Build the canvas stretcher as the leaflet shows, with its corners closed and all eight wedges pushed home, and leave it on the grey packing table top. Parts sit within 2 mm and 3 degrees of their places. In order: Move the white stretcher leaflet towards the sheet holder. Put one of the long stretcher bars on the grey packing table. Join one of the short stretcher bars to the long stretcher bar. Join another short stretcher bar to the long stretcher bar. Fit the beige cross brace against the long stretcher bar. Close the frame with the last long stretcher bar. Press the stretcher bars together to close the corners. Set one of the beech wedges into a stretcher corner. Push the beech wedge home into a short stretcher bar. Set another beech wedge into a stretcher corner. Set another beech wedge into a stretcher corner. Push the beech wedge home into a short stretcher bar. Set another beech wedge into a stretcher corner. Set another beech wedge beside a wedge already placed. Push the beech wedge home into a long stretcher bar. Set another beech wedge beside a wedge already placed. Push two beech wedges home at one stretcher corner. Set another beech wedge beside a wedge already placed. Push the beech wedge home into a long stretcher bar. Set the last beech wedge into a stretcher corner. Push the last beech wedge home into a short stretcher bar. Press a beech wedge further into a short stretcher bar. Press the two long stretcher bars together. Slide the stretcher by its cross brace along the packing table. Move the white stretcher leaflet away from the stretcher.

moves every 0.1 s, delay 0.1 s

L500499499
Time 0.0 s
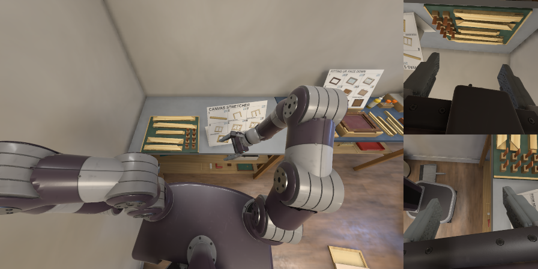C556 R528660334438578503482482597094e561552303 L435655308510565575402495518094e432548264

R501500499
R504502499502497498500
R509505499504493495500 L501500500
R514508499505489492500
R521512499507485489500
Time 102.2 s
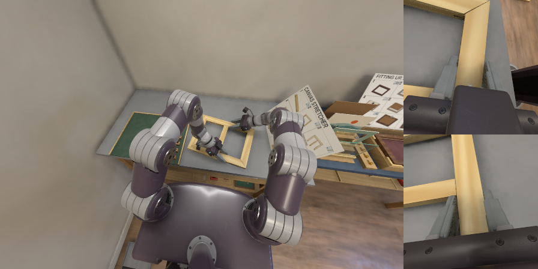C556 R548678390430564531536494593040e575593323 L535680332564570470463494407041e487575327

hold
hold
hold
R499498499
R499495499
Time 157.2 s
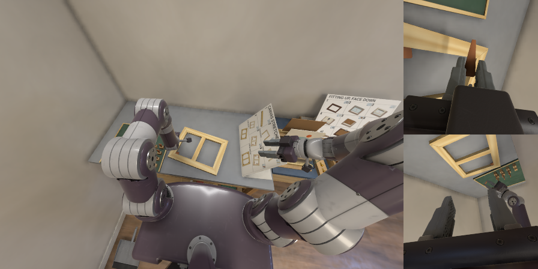C556 R567630321442571539444499417052e568535269 L460689375492575565529439574019e465577324

L516499513495529524500
L515499513495529524500
L515499511495529524500
L515500511495530524500
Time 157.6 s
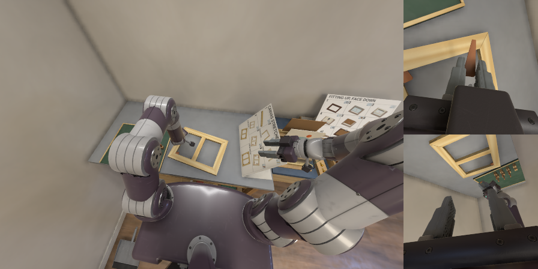C556 R567630321442571539444499417052e568535268 L468689381491577563576464554019e470578327

L515504511496529523500
L513519509496525519500
L509535507497520515500
L505542503499511508500
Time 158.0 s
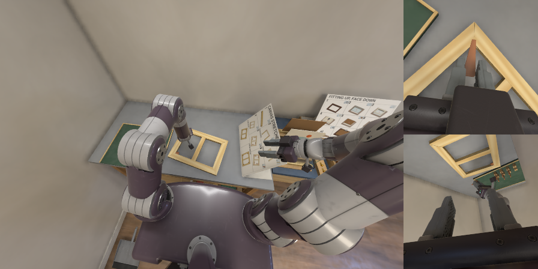C556 R567630321442571539444499417052e568535269 L474695386491579561598495520019e474585332

L501540500500504503500
L499532498
L499523497
L499511497
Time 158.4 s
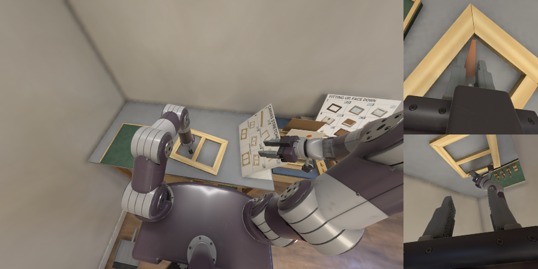C556 R567630320442571539444499417052e568535268 L475711386491579561599501513019e476599335

L499503498
hold
hold
hold
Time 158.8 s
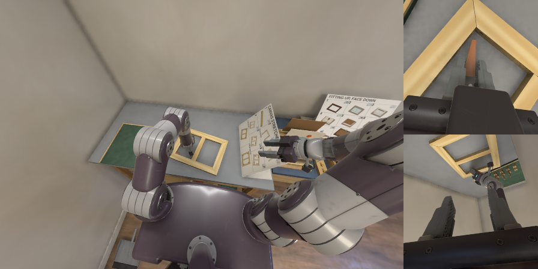C556 R567630321442571539444499417052e568535268 L475713386491579561599500513019e476600335

hold
hold
L499499499
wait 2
L500500502499500499500
L501502504
L502503506499501499500
L502503506499501499500
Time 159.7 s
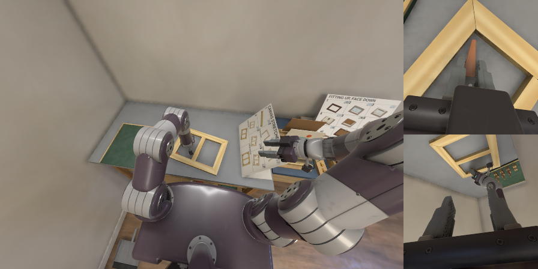C556 R567630321442571539444499417052e568535268 L475714387492579560599500513019e475601336

L501501506
L500500505499500500500
L499500503
L499500502
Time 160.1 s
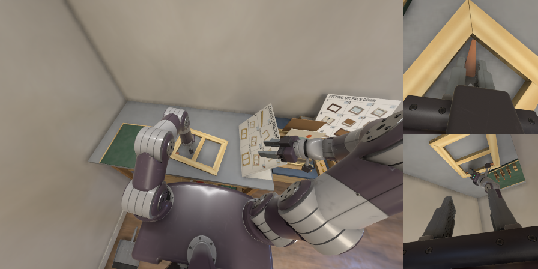C556 R567630321442571539444499417052e568535268 L476715390493580559599499513019e475602337

L500499503
L500499503
L500499502
L499499502
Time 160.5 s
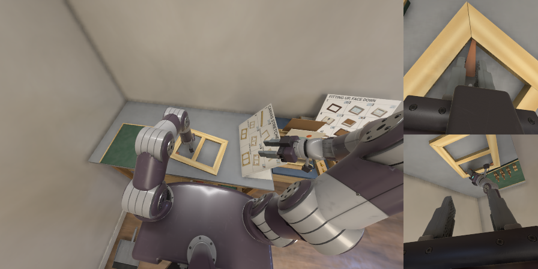C556 R567630321442571539444499417052e568535268 L476715392493580559599499513019e475602337

L499499504
L500499505
L500499504
L500499502
